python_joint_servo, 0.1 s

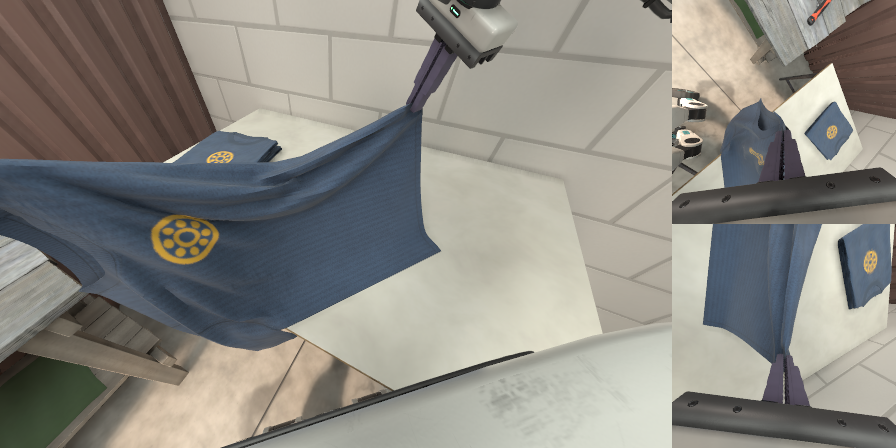R joints 118 50 -91 89 -87 91 -69, 564 -288 305, 40 2 -92, 87 31 39, 4. L joints 124 64 -75 118 105 -110 -12, 393 289 357, 43 2 -90, 84 36 40, 3. Torso joints 312. Base. Head -14 49. Camera 146 -19 479, 64 -16 -75, -25 -97 0
right.servo_j([2.053, 0.878, -1.595, 1.558, -1.510, 1.587, -1.201])
right.gripper.move(0.004)
left.servo_j([2.172, 1.114, -1.302, 2.063, 1.827, -1.916, -0.201])
left.gripper.move(0.003)
torso.move(0.312)
base.move(0.000, 0.000, 0.000)
head.move(-0.249, 0.851)

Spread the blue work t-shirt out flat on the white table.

right.servo_j([2.128, 0.950, -1.559, 1.649, -1.518, 1.613, -1.123])
right.gripper.move(0.001)
left.servo_j([2.219, 1.114, -1.299, 2.019, 1.777, -1.904, -0.325])
left.gripper.move(0.001)
torso.move(0.311)
